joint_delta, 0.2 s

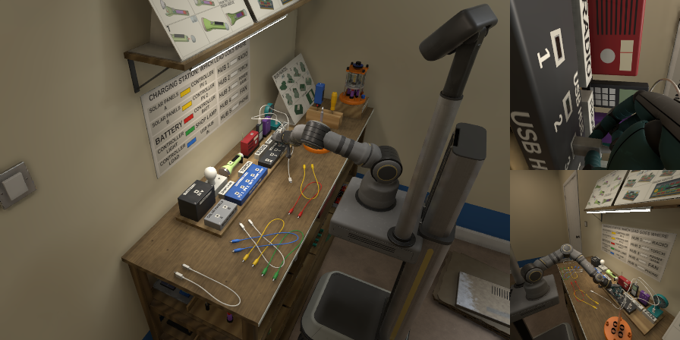R joints -20 67 -54 97 -8 -20 12, 579 -273 57, 11 -69 -72, 99 -1 16, 0, tips 10 30 91, 16 46 94, 5 38 52. Torso joints 572. Base. Camera -15 1107 1002, 38 -71 -60, -88 -47 0

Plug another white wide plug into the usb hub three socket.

R499495499503496502498500t508524482i506475477m500500500 B500500500
